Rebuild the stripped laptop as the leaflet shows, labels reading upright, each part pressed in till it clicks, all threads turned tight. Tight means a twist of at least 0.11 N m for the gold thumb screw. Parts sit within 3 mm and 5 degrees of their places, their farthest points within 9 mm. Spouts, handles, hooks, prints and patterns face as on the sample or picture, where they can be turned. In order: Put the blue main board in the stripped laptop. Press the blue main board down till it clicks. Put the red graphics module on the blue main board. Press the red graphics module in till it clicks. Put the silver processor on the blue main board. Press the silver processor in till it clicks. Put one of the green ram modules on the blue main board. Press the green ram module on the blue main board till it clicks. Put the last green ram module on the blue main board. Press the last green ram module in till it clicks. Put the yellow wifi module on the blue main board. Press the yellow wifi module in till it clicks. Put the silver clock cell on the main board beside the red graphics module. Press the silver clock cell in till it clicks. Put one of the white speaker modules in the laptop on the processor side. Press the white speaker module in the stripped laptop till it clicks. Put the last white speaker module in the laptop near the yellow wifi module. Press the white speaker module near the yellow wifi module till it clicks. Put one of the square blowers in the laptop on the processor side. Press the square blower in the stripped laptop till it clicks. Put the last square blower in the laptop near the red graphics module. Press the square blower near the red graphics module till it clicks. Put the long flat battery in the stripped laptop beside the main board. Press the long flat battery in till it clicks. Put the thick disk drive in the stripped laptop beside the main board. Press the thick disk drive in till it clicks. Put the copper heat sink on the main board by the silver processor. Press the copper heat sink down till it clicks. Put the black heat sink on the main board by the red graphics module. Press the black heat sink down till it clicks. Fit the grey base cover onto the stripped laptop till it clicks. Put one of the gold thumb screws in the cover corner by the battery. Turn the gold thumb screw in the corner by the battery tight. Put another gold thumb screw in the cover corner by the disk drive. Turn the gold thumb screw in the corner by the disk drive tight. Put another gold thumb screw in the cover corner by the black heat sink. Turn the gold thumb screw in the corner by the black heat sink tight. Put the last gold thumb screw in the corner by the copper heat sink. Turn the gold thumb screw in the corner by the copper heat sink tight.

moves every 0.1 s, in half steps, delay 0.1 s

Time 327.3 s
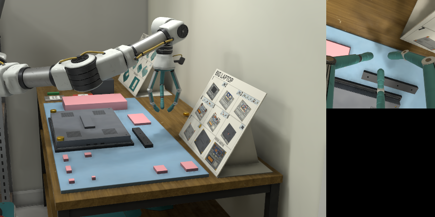C515 R500612663499600499511499401034t500477699i520512700m480512699e438566607

R497536501e522566494
R496530500e524568494
R494516500501500498500e521558495
R492498499e512536498
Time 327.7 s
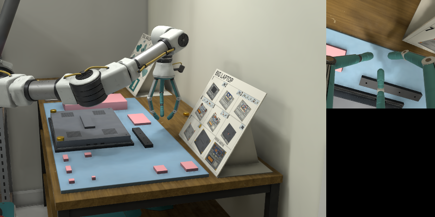C515 R500619662499600499511499401034t500477699i520512700m480512699e441578605

hold
hold
R497500503
hold
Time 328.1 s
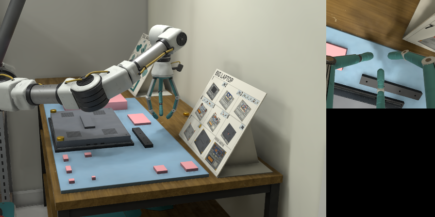C515 R500618662500600500511500401034t500477699i520512700m480512699e442582604

hold
R503498510
R513498520e507490520
R528500537e511476537
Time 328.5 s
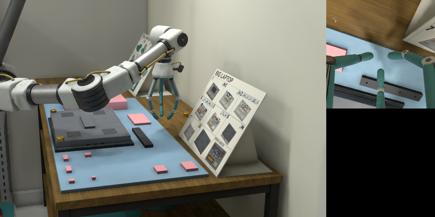C515 R500618663500600500511500401034t500477699i520512700m480512699e443582605

R543498549501498498500e516462553
R566498562501496496500e521454579
R586498566e524460604
R598500558500496494500
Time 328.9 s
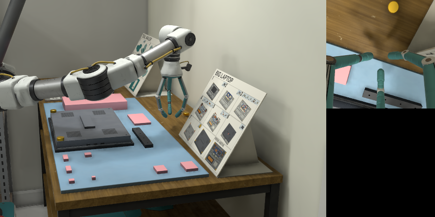C515 R512618674500600500513500401034t500477699i520512700m480512699e447573619

R600500546500496494500
R586502532500496494500
R570506523500496494500
R544512513
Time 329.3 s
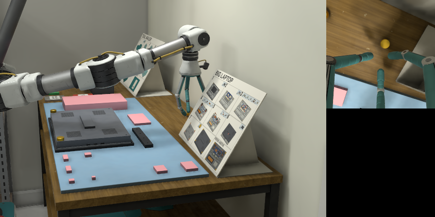C515 R529619680502600501515500401034t500477699i520512700m480512699e450570641

R523516507
hold
R500504500
hold
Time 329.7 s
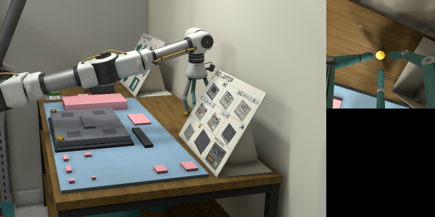C515 R533621681503600501516500401034t500477699i520512700m480512699e450571646

hold
hold
R493508502
R495518502
R495528502
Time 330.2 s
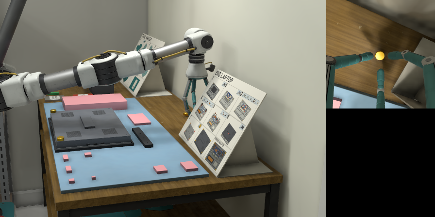C515 R533622681504600500516500401034t500477699i520512700m480512699e450571645

R497532503
R495530502
R495528502t500502500i497499500m502499500
R495520502t500504500i495497500m504497500
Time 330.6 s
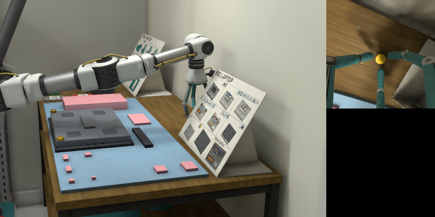C515 R533628681504600500516500401034t500477699i520512700m480512699e451574643

R495512502t500504500
R494504500t500504500i495497500m504497500
Rt500504500i495497500m504498500
Rt500504500i495497500m504498500
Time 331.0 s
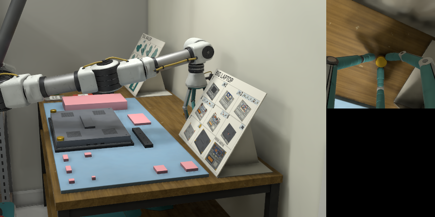C515 R533631681504600501516500401023t500482699i515508700m484509699e451576641

Rt500504500i500500499m500501500
Rt500500501i498499499m501500499
Rt500503498i492496497m507496497
Rt500506497i488493496m511493496
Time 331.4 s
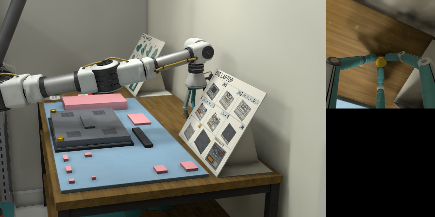C515 R533631681504600501516500401021t500484700i514508700m484509700e451576641

Rm510495497
R496498500i490495497
R496496500t500504499i493497498m507497498
R496490500
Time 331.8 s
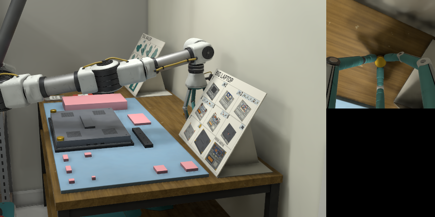C515 R533631681504600501516500401018t500485699i513507699m485508699e451576641

R496480500
R495466502
R495450502
R489434506500494500500
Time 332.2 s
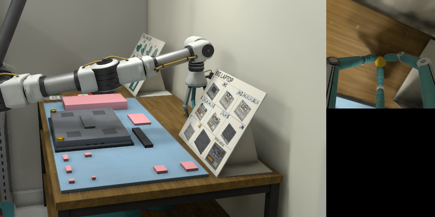C515 R533628681504600501516500401019t500485699i513507700m485508699e451575642

R481426510500484500500
R458442507500470500500
R434464504500458500500
R417484476499446502500
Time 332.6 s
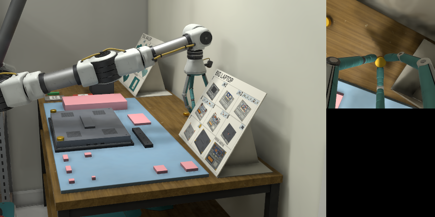C515 R530617683503600501525500403019t500485699i513507700m485508699e449569644

R409492443499436502500
R406496416499428504500t500505499i492495497m509497498
R407496403499424502500i491495497m510496498e464516363
R408498401499424504500t500506499m510496497e454508372
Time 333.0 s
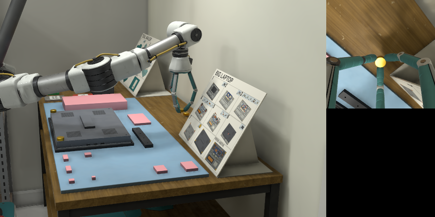C515 R515615675503600501559499419019t500485699i513507700m485508699e446571620

R408496401499424504500i490495497e446504380
R410498402499424504500t500506498e441502389
R411498403499422504500
R410498402499424504500
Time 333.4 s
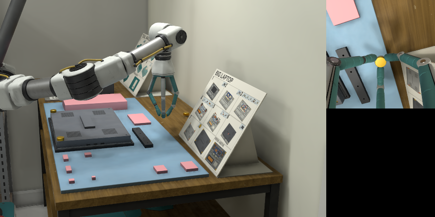C515 R499615657502600501589499455018t500485699i513507700m486508700e436572597

R409498404499424504500
R414498408497426503500
R419496412497428501500
R429496425497438501500
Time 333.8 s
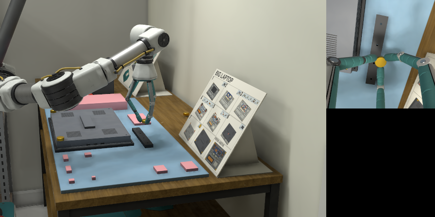C515 R483615639501600501600499502018t500485699i513507700m486508700e424576580

R441498438499452502500
R456498455499470502500t500504499i491496497m508496497
R467498468t500503500i492497498m507496498
R479496481t500503499
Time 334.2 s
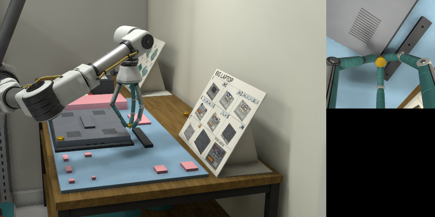C515 R472615627500600501594499534018t500485699i513507700m486508700e414580570

Ri493497498m507497498
R496496499499500502500
hold
hold
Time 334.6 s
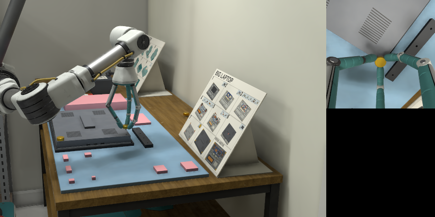C515 R469615624500600500593500535019t500485699i513507700m485508700e412581568

R499504504498500499500
R499510504
R499516504
R499516502
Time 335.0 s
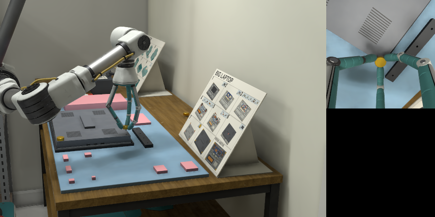C515 R469616624500600500593500536019t500485699i513507700m485508700e412581568

R497514501
R497510503
R497508503
R499506502
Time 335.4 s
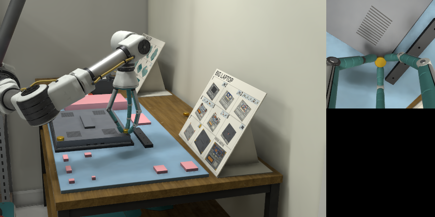C515 R469620625500600500593500536019t500485699i513507700m485508700e411582568

R499504502
R497504501
Rt500504499i492496497m509497497
Rt500505499i491495497m510496497
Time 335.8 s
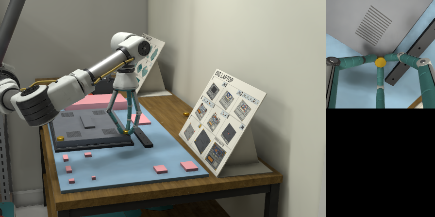C515 R470620625500600500593500536019t500485699i513507700m485508700e411583567

hold
hold
R497496501
R497490501e500496500
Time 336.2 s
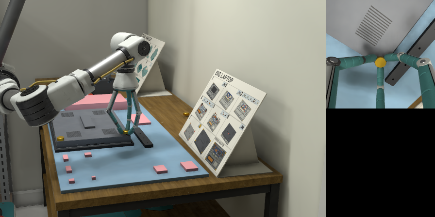C515 R470620625500600500593500536018t500485699i513507700m486508699e411583567

R497486501e498492499
R497482501i492496497m509496497
R497482501t500503499i493497498m507497498
R497486501
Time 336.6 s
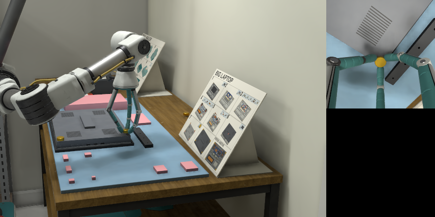C515 R469619625500600500593500536018t500485699i513507700m486508699e411581568

hold
Rt500504499
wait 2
R497500503
R497504503
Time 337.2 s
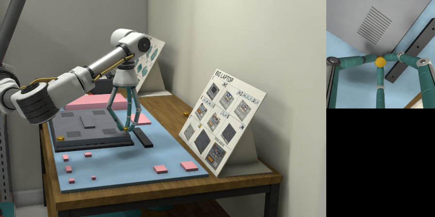C515 R469618624500600500593500536019t500484699i513507700m486508700e411581568

R497508503
R497508501501500498500
R497508501
R497506501
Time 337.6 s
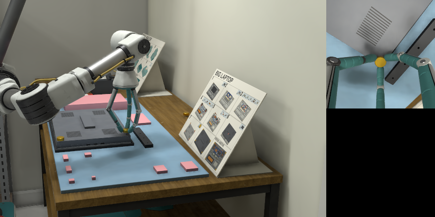C515 R469619625500600500593500536019t500484699i513507700m486508700e411581568

R497504501
R497502501
R497502501
Ri492496497m508496497
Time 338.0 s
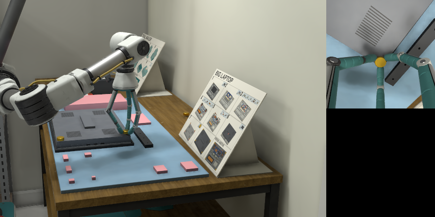C515 R469620625500600500593500536019t500485699i513507700m486508700e410582567

Rt500505499i491496497m509495497
Rt500506498i490495496m510495496
Rm510495497
Ri491495497
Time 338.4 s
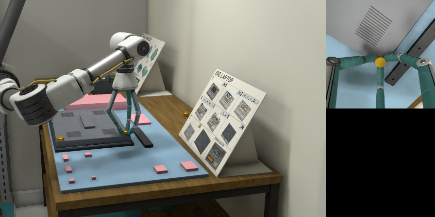C515 R469620625500600500593500536018t500485699i513507700m486508699e410582567

hold
hold
R497496501
R497490501
R497484501
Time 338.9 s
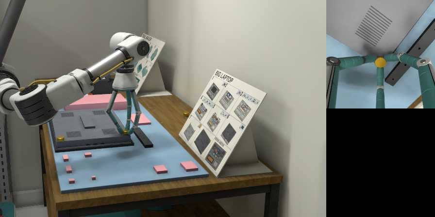C515 R469620625500600500593500536018t500485699i513507699m486508699e410582567

R497480503t500503500i493497498m508497498
R497482503
hold
R497492501t500504499
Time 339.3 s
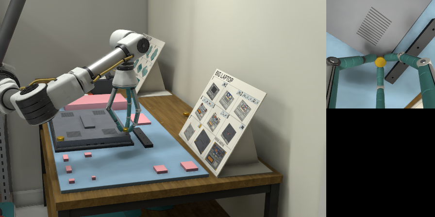C515 R469618625500600500593500536019t500484699i513507700m486508700e411581568

hold
R497496501
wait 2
R499502502
R500506500
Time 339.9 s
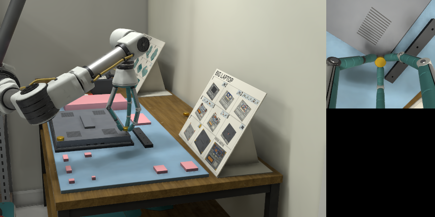C515 R469617625500600500593500536019t500484700i513507700m486508700e411581568

R500508500499500502500
R499508497
R498508499
R497506501
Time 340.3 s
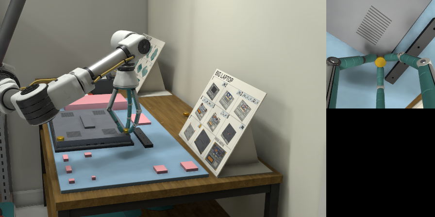C515 R470619624500600500593501536019t500484700i513507700m486508700e411582568

R497504501
R497504501
hold
Rt500505498m508495497
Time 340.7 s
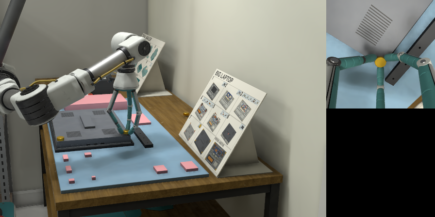C515 R470620624500600500593500536019t500484699i513507700m486508700e411582567

R499502502i491496497m509495497
Rt500506498i490495497m510494497
R497502501
hold
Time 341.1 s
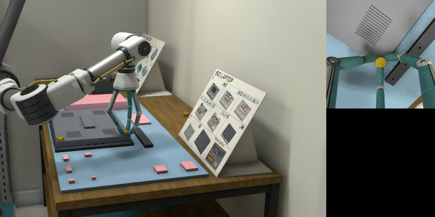C515 R470620624500600500593500536018t500485699i513507700m486508699e411582567

Rm510495497
hold
R497496501
R497492501
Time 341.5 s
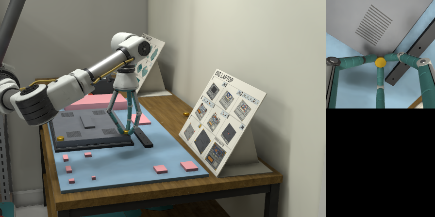C515 R470620624500600500593500536018t500485699i513507700m486508699e411582567

R497486501
R497482501t500505499i492496498m508496497
R497482501t500504499i494497498m507497497
R497488501m508496497
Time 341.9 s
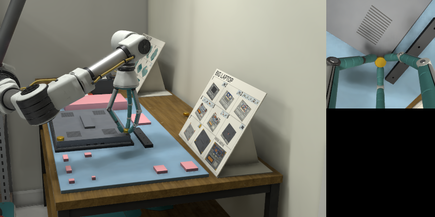C515 R470619624499600500593501536019t500485699i513507700m486508699e411582568

R497492501
hold
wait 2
R497500503
R497504503
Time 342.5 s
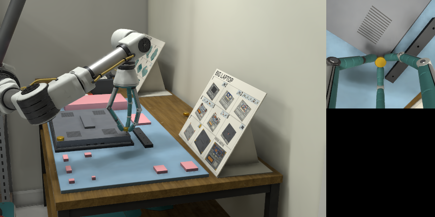C515 R470618624499600500593501536019t500485699i513507700m486508699e411581568

R495508502
R496508500501500498500
R496506500
R497506501
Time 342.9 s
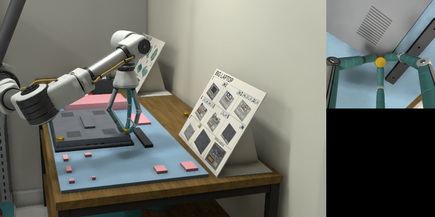C515 R469619624500600500593500536019t500485699i513507700m486508699e411582567

R497504501
R497502501
R497500501
R497502501
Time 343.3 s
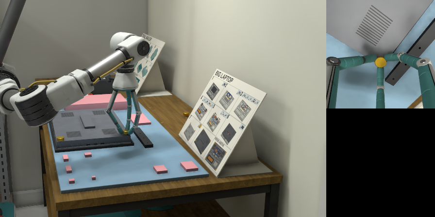C515 R469620624500600500593500536019t500485699i513507700m486508699e410582567

hold
Ri492496498
Rt500505498i491496497m509495497
Rt500506498i490495497
hold
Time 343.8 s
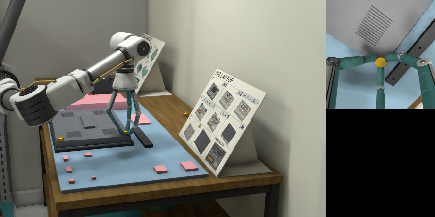C515 R469620624500600500593500536018t500485699i513507700m486508699e410582567

hold
R497494501
R497490501
R497484501
R497480501t500503499i493497497m507497498
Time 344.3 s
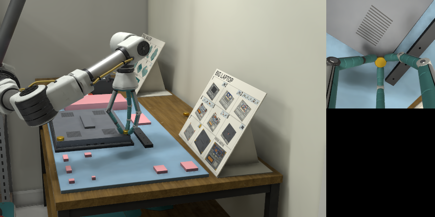C515 R469620624500600500593500536018t500485699i513507700m486508699e411582567

R497482501
R497488501i493497498
R497492503
hold
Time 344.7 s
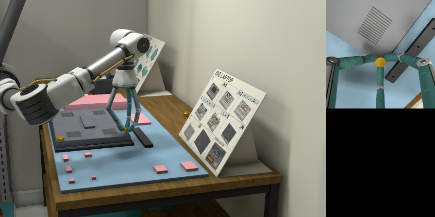C515 R469618624500600500593500536019t500484699i513507700m485508699e411582567

hold
hold
R499502502
R499506502
R499510502
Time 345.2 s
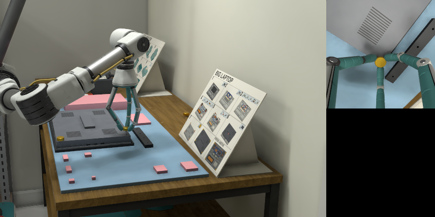C515 R469618624500600500593500536019t500485699i513507700m486508699e411582568

R499508504
R499506504
R499506502
R497504501
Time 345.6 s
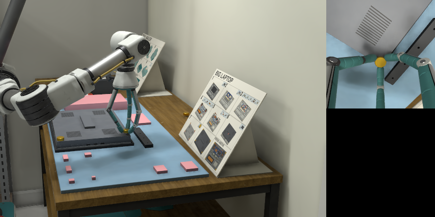C515 R470620625500600500593500536019t500485699i513507700m486508699e411582567

R497504501
hold
R497500501
hold
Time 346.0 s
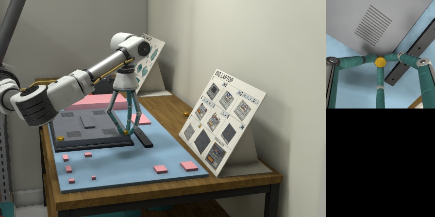C515 R470621625500600500593500536019t500485699i513507700m486508699e411583567

hold
R496498500499530502500t500505499i492496497m509496497
R496498499499562502500e500496500
R496498499499598502500m509495497
